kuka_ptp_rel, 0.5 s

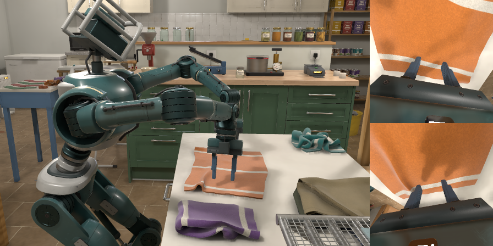R joints 104 24 -112 93 -81 89 -14, 463 -137 839, -5 -26 -96, 98 -19 0, 50. L joints 108 27 -118 90 108 -72 -42, 496 127 837, -1 0 -100, -99 14 1, 52. Torso joints 277. Base. Camera 392 -1148 1312, -5 96 -28, 100 5 0

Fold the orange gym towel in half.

R: PTP_REL {A1 -1.03, A2 -0.13, A3 -0.49, A4 -0.06, A5 -0.88, A6 -0.91, A7 0.28}
L: PTP_REL {A1 -1.11, A2 -0.11, A3 -0.28, A4 -0.03, A5 -0.93, A6 0.91, A7 0.29}
